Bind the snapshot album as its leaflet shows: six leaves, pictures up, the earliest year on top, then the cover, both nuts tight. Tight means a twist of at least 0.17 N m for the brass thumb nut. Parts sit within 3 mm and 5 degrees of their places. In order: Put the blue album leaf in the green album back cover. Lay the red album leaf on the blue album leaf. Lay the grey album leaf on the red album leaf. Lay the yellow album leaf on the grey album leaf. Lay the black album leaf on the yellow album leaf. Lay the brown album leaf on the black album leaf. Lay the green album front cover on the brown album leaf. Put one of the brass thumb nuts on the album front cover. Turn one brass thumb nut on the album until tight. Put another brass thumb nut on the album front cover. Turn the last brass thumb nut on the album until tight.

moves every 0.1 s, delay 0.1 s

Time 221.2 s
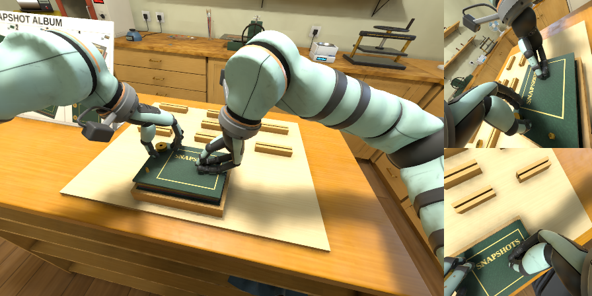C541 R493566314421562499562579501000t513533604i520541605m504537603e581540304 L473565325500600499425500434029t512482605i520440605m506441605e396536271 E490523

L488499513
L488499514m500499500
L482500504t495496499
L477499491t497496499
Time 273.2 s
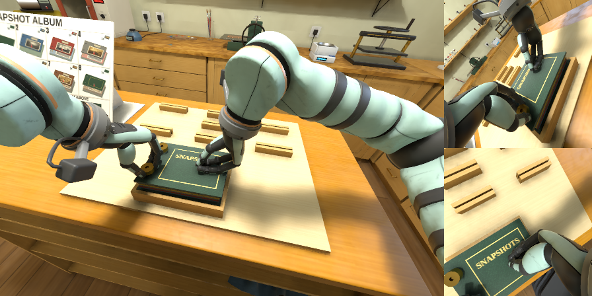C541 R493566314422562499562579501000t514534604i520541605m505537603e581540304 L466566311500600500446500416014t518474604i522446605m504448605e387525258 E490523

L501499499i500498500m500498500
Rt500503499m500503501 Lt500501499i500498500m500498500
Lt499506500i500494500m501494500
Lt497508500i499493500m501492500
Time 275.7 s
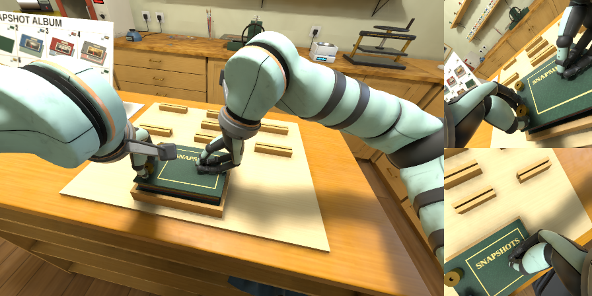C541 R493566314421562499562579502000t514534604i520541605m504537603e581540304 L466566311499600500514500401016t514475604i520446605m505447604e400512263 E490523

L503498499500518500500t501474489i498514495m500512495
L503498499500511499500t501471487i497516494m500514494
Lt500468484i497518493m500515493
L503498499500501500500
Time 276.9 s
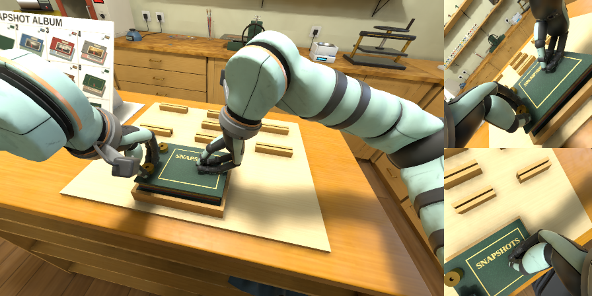C541 R493566314422562499562578501000t514534604i520541605m505537603e582540304 L467566311500600500480500402014t517474604i519446605m505448604e393519260 E490523

hold
L504498498500502500500t495469484
L504498498500504500500
L504498498500505500500
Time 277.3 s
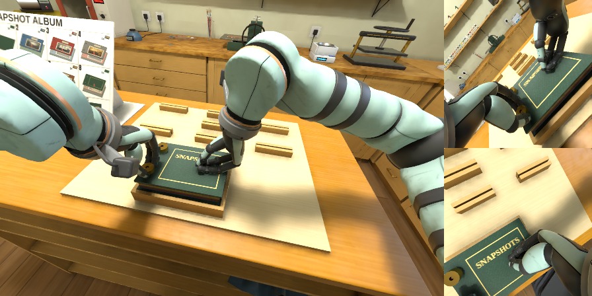C541 R493566314422562499562578501000t514534604i520541605m505537603e582540304 L467566311499600501478500402014t517474604i519446605m505448604e393519261 E490523

L504498498500504500500t494469484
hold
hold
R501499499t500502499 L504498499t500477490i499514495m500511495
R501497499t500496500i500504501m500510503 L502498499t500492498i500505499m500504499
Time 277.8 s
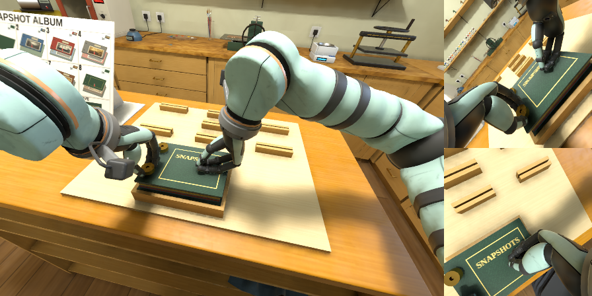C541 R493566314422562499562578501000t514534604i520541605m505537603e582540304 L467566311499600501475501403014t510473603i519446605m505448604e392520260 E490523

R502495500t499486501i502514502m501520503 L501498499t501500500i500499500m500499500
R502493499t499479501i502523501m501526502 L501498499499501500500t500501500i500499500m500498500
R502493499i500517500m500524502 Lt500501500i499498500m500498500
R502493499i499513499m500523502 L501499499t500502500i500498500m500498500
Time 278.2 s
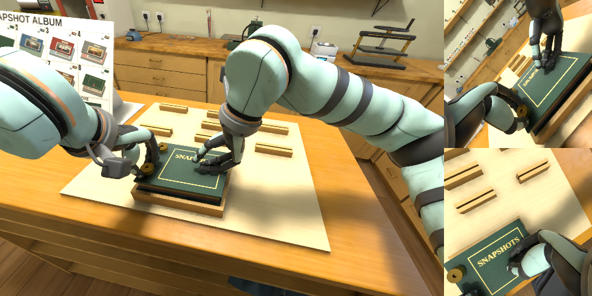C541 R493563314421562499562579502021t513519605i521556606m505550603e581539304 L466566311500600500474500403018t510476604i519444606m505446605e391520260 E490523

R505488499i499510498m500521501 Lt500506500i500495500m500494500
R511482498i499506499m500519501 L501498499t501511500i501489500m500487500
R522480495i500501500 L501491499t502514500i501484499m500485500
R531480493m500497501 L500484498i501488499
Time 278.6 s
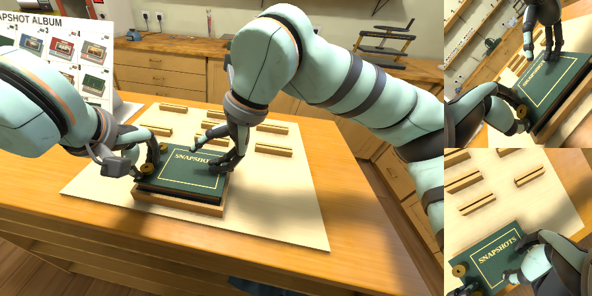C542 R495559313421562499562579501044t513513605i520567605m505571605e582536303 L466566311500600500474500403029t510481604i519438606m505440605e391520260 E490523

R535480492m500492500 L498480498t501507501i500496500
R534482492m500492500 L494478498
R528485493 L484478496
R521488495 L473479494t501500500i500501500
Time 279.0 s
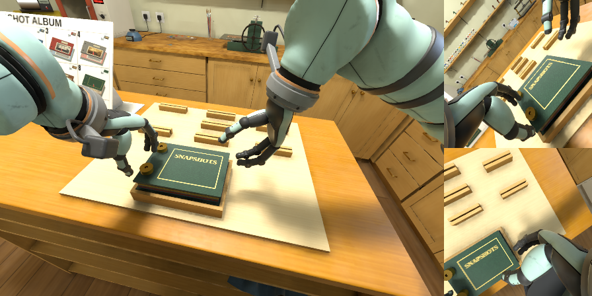C541 R511550310421561499561579501041t513512605i520566605m505567605e597531295 L464557310499600500474500404051t512492605i520428605m505429605e389517255 E490523

R511492496 L468481493
R503497498 L468483493
L473486494500500500500
L480488495
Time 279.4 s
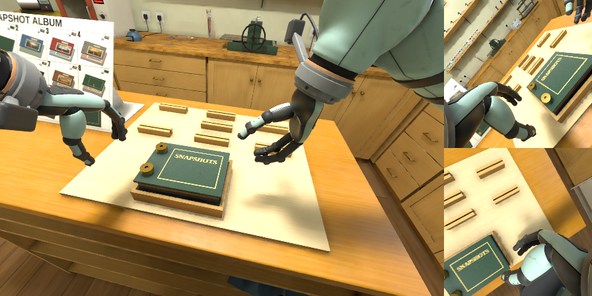C541 R515548309421561499561579501041t513512605i520566605m505566605e599531293 L452550308500600500474500404051t513492605i520429605m505429605e383518247 E490523

L489493497
hold
L501498499
hold
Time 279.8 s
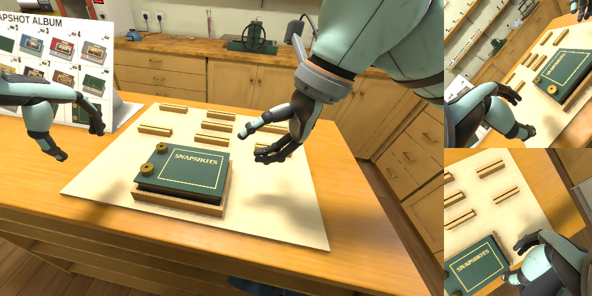C541 R515548309421561499561579501041t513512605i520566605m505566605e599531293 L446547307500600500474500404050t513492605i520429605m505429605e381518242 E490523

hold
L500499499
R501498499
hold
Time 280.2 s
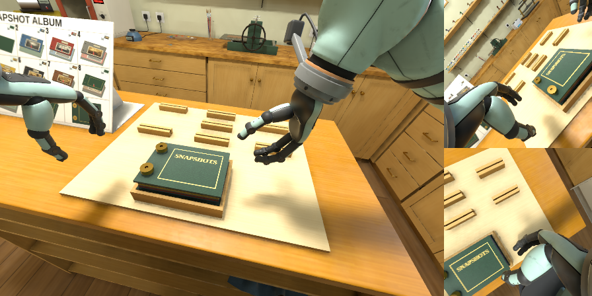C541 R515548309421561499561579501041t513512605i520566605m505566605e599531293 L446547307500600500474500403050t513492605i520429605m505429605e381518242 E490523

hold
hold
hold
hold
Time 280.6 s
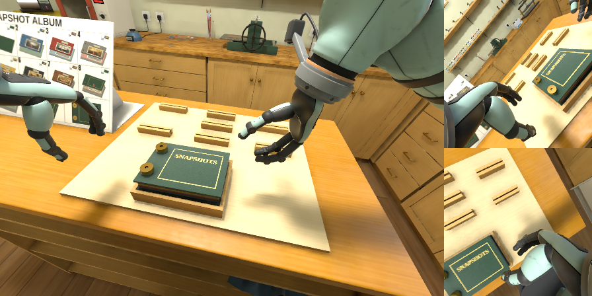C541 R515548309421561499561579501041t513512605i520566605m505566605e599530293 L446547307500600500474500403050t513492605i520429605m505429605e381518242 E490523

done
